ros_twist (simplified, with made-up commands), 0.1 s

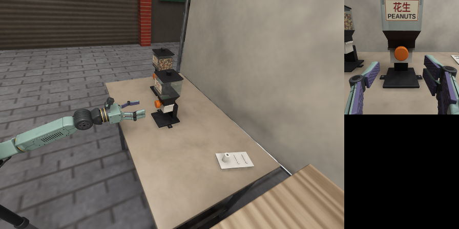R 729 253 116, 100 -1 0, -1 -100 0, 80. Base. Camera 554 -338 608, 40 65 -65, 89 -45 10

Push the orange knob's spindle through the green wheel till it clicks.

finished: true
